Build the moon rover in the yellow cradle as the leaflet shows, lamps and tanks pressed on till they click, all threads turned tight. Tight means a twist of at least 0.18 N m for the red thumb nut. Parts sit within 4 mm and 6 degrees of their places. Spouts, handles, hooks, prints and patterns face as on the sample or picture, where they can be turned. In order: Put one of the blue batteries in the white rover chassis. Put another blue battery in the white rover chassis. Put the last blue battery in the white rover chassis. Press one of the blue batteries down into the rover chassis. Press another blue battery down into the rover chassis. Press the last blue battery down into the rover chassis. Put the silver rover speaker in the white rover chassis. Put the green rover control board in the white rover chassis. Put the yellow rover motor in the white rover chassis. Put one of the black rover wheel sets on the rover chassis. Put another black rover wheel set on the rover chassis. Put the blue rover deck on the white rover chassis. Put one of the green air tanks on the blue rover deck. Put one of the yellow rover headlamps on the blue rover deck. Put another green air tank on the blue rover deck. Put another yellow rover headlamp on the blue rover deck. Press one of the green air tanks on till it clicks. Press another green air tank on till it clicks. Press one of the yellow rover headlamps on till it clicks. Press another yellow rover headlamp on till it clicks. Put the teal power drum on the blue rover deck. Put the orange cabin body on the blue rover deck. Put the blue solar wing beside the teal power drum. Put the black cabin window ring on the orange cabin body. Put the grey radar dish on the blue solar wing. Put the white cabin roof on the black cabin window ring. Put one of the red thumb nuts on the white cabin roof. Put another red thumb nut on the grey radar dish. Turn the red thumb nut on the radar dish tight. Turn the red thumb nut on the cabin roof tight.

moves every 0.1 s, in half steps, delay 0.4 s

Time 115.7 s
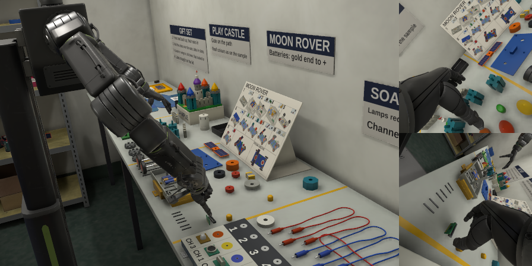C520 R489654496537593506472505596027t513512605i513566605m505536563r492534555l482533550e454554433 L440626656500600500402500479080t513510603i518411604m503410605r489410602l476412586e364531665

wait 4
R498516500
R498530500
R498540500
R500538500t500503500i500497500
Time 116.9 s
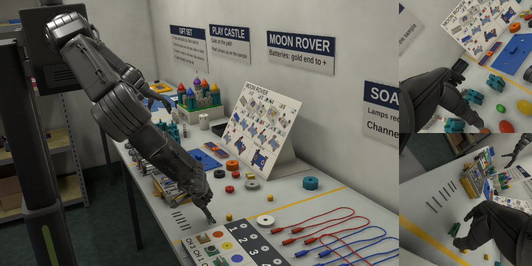C520 R488659496537593506472505596027t513512605i513566605m505536563r492534555l482533550e452560436 L440626656500600500402500479080t513510603i518411604m503410605r489410602l476412586e364531665

Rt500504500
Rt500503499i500497499m500500499
Rt500508498i501492498m500500498r500500499l500500499
Rt501513497i502487497m500500497r500500497l501500498
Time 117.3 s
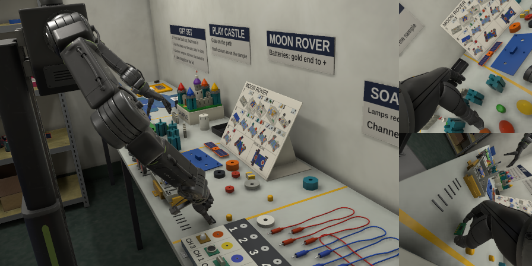C520 R488662496537593506472505596018t513518605i513560605m505536563r492534555l482533550e451562437 L440626656500600500402500479080t513510603i518411604m503410605r489410602l476412586e364531665

Rt501513497m500500497
Rt501513497i501487497m500500497l501501498
Rm500500497r500500498l501500498
Rr500500498l500500498
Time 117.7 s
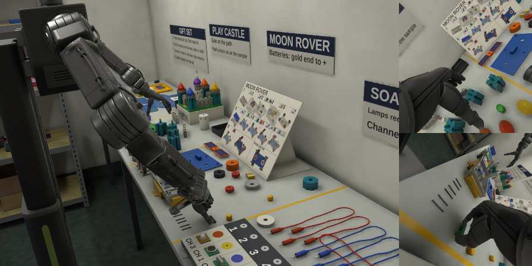C520 R488663496537593506472505596015t513520604i513558605m505536561r492534555l482533549e451562437 L440626656500600500402500479080t513510603i518411604m503410605r489410602l476412586e364531665

R500488498t501512497i502489497m500500497r500500498l500500498
R500464498t501511498r499500498l500500498
R496432503t501510498i502490498m500500497r499500498e530434480
R493400507i501491498r500500498l500501498e539404474
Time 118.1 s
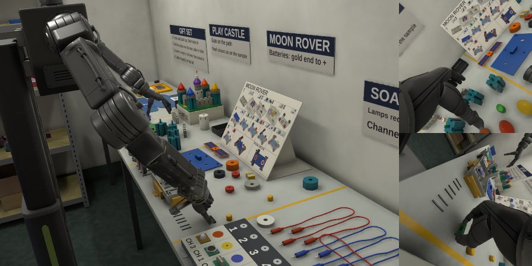C520 R488663496537593506472505596014t513520604i513558605m505537558r492534552l483533547e451562437 L440626656500600500402500479080t513510603i518411604m503410605r489410602l476412586e364531665

R486394514498500500500t501510498m500501498r500501498e539398478
R475408524t501509498i500491498
R468426533500498502500l500501499
R461436542502496502500r500501499
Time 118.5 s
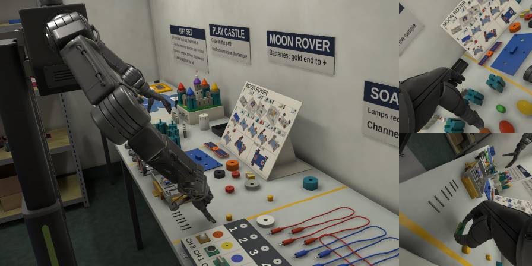C520 R488656496538592506472505596015t513520604i514558605m505537554r492533549l482533545e455553434 L440626656500600500402500479080t513510603i518411604m503410605r489410602l476412586e364531665

R446448560500494502500
R430460580500494500500r500501499
R420474594500494498500r499501500
R415486602502494498500
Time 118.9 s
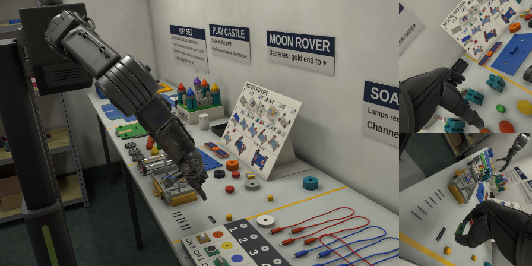C520 R485641500537593506471506596015t513520604i512558605m505538553r492534548l482534543e459541431 L440626656500600500402500479080t513510603i518411604m503410605r489410602l476412586e364531665

R415506602502492498500
R417528600502492498500
R429558584
R444584564502494500500
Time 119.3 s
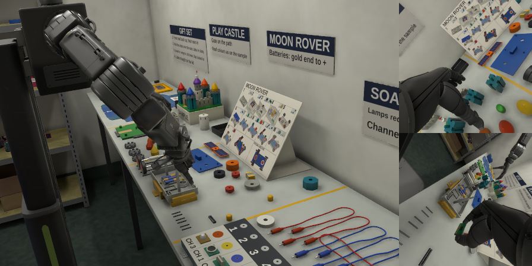C520 R474635514536593507467506594015t513520604i512558605m505538553r491536547l482535543e456548432 L439626656500600500402500479080t513510603i518411604m503410605r489410602l476412586e364531665

R463586539
R478572519
R489548508
R494528501
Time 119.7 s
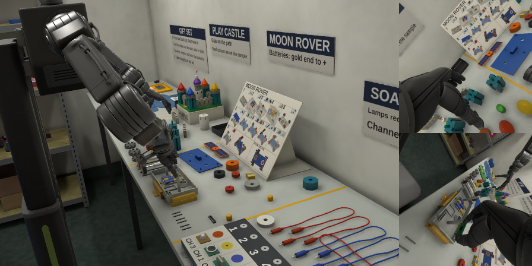C520 R461641530537593509463506593015t513520604i512558605m505538553r491536547l482535543e454565441 L440626656500600500402500479080t513510603i518411604m503410605r489410602l476412586e364531665

R498514500
hold
hold
hold
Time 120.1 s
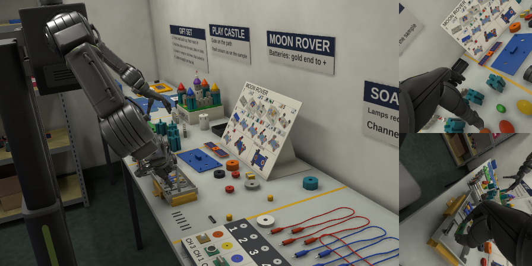C520 R458652534536593510462505592015t513520604i512558605m505538553r491536547l482535543e451572445 L440626656500600500402500479080t513510603i518411604m503410605r489410602l476412586e364531665

hold
hold
Rt500508498
R499500496
hold
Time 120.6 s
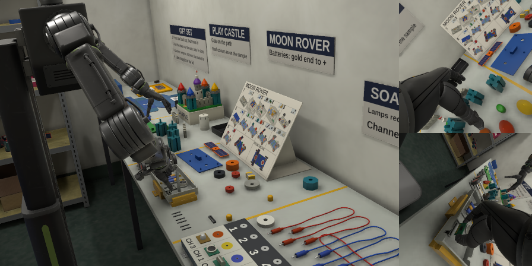C520 R458653534536593510462505592015t513520604i512558605m505538553r491536547l482535543e451572446 L440626656500600500402500479080t513510603i518411604m503410605r489410602l476412586e364531665

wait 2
R498504498500498502500
R497508496502496502500
R498510498
R498508498502498502500
R498506498
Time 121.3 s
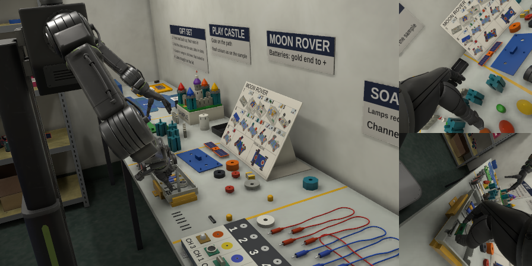C520 R458653534536593510462505592015t513519604i512558605m505538553r491536547l482535543e452572446 L440626656500600500402500479080t513510603i518411604m503410605r489410602l476412586e364531665

hold
hold
hold
R498506498502500500500
